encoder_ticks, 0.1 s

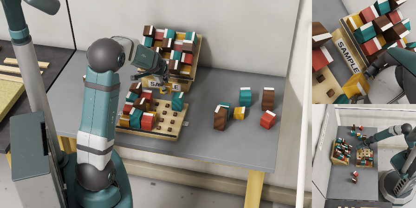R joints -53 19 115 7 -22, 389 440 124, 23 -7 -97, 34 94 1, 22, tips 15 21 124, 15 71 125, 7 45 63. Torso joints 590. Base. Camera 52 -913 1270, 16 73 -66, 97 -25 -4
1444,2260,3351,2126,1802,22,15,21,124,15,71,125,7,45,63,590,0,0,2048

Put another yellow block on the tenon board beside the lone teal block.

1444,2275,3348,2120,1801,7,16,36,121,17,55,121,7,44,64,590,0,0,2048
